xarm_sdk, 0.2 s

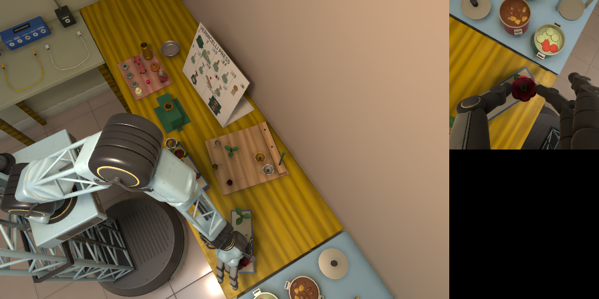R 514 -447 181, 14 -36 -92, -89 -45 4, 45, tips 0 -36 175, 30 95 176, 0 32 177, -30 106 171. Base. Camera 468 -498 1401, 16 36 -92, 87 -49 -4
arm.set_servo_cartesian([514.1, -446.7, 180.8, 177.7, -22.3, -62.6])
arm.set_gripper_position(249)
arm.move_thumb(0.0, -35.6, 175.4)
arm.move_index(30.3, 95.0, 176.3)
arm.move_middle(0.0, 32.4, 177.4)
arm.move_ring(-30.3, 106.4, 171.2)
base.move(0.0, 0.0, 0.0)

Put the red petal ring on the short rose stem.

arm.set_servo_cartesian([514.1, -446.7, 176.1, 177.7, -22.3, -62.6])
arm.set_gripper_position(166)
arm.move_thumb(0.0, -27.0, 173.6)
arm.move_index(30.3, 94.7, 176.5)
arm.move_middle(0.0, 19.6, 174.4)
arm.move_ring(-30.3, 106.7, 171.0)
base.move(-0.1, 0.0, 0.0)
